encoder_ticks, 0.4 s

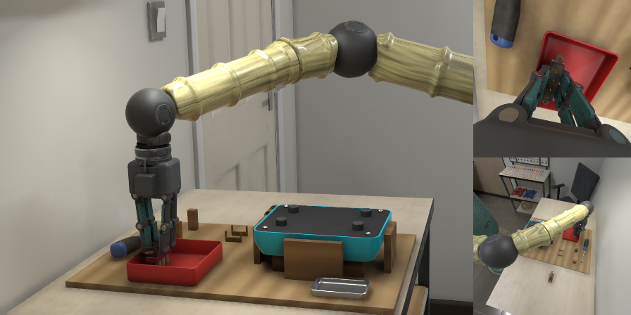R joints 108 6 67 66 -65 -79 -33, 877 121 918, 0 0 -100, -100 6 0, 21. Torso joints 530. Base. Camera 394 1362 1339, 25 -95 -20, -97 -25 -4
3275,2116,2811,2799,1308,1148,1675,21,530,0,0,2048

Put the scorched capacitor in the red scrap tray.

3275,2116,2811,2798,1308,1148,1675,35,530,0,0,2048
